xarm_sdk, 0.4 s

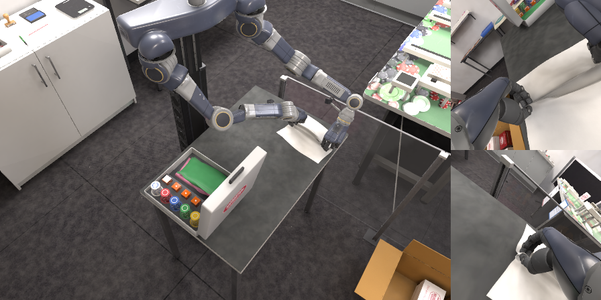R 326 301 14, -1 3 -100, -19 98 3, 0, tips 16 43 122, 23 56 124, 7 55 124, -10 43 56, -22 42 51. L 519 328 14, 0 0 -100, -19 98 0, 0, tips 16 -41 122, 24 -56 125, 6 -56 124, -10 -43 56, -22 -42 51. Base. Camera 1009 -620 1284, -48 36 -80, 62 79 -2
right.set_servo_cartesian([325.6, 301.1, 14.2, 178.0, -0.2, -168.9])
right.set_gripper_position(0)
right.move_thumb(16.2, 43.2, 122.0)
right.move_index(23.3, 56.4, 123.9)
right.move_middle(6.7, 55.0, 123.6)
right.move_ring(-9.8, 43.2, 55.8)
right.move_little(-21.9, 41.7, 50.8)
left.set_servo_cartesian([519.0, 327.6, 14.3, -179.8, 0.0, -169.0])
left.set_gripper_position(1)
left.move_thumb(16.0, -40.9, 122.3)
left.move_index(23.7, -56.2, 124.6)
left.move_middle(6.3, -55.8, 124.1)
left.move_ring(-10.3, -42.9, 56.1)
left.move_little(-22.2, -41.7, 50.8)
base.move(0.0, 0.0, 0.0)

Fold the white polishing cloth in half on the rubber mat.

right.set_servo_cartesian([323.1, 297.7, 37.2, 179.3, 0.0, -168.9])
right.move_thumb(17.0, 57.3, 115.9)
right.move_index(22.1, 49.7, 121.7)
right.move_middle(6.1, 48.4, 120.4)
right.move_ring(-9.9, 43.4, 55.7)
right.move_little(-21.6, 41.7, 50.8)
left.set_servo_cartesian([516.6, 327.1, 36.5, -179.9, -0.1, -169.0])
left.set_gripper_position(0)
left.move_thumb(16.9, -55.9, 116.2)
left.move_index(22.0, -47.6, 121.4)
left.move_middle(5.8, -46.9, 120.1)
left.move_ring(-10.4, -43.1, 55.9)
left.move_little(-21.9, -41.7, 50.7)
base.move(0.1, 0.0, 0.0)
